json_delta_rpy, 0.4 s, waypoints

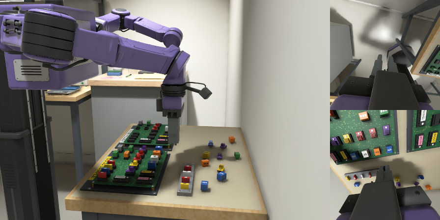R 469 -197 74, 0 -1 -100, 0 100 -1, 5. L 403 364 127, 0 0 -100, 0 -100 0, 19. Base. Camera 560 -996 357, -14 96 -24, 99 14 -1

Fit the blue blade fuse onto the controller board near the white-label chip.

{"right": {"position": {"x": -110.4, "y": 94.7, "z": 0.0}, "rotation": {"roll": 0.1, "pitch": 0.3, "yaw": 0.0}, "grip": 0.00}, "left": {"position": {"x": -0.2, "y": 0.3, "z": 0.0}}}
